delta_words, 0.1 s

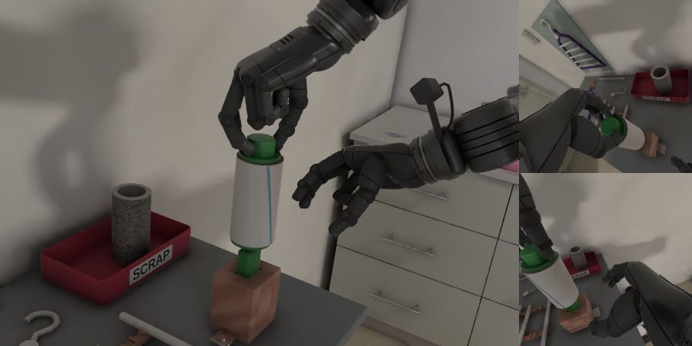R 111 331 694, -63 72 -28, -42 0 91, 69, tips 15 4 125, 24 88 125, 6 89 126, -10 40 66, -22 39 59. L 25 231 652, -1 100 1, 97 1 23, 24, tips 24 -26 124, 23 -67 125, 5 -64 124, -10 -42 56, -22 -41 51. Base. Camera 1188, 4 38 92, 100 -10 0

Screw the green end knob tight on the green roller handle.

R left 1 away 1 tipaway 0 open 1t500499500i500500500m500500500r500500499l500500500 L right 1 down 12 away 1 cw 4 close 15t494474491i499515496m500510496r500500501l501500501 B500500500
